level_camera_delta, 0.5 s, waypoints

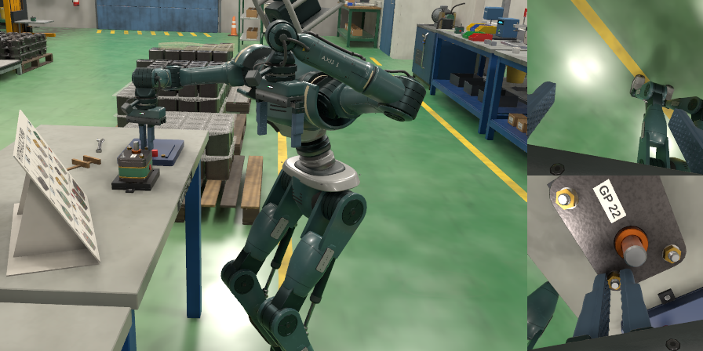R -345 515 1729, 0 100 0, -96 0 27, 12. L 41 329 1209, 1 100 -1, -58 1 81, 110. Base. Camera 623, 1 33 94, 100 -3 0

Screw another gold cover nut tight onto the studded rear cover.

R499500500500633500488 B500500500
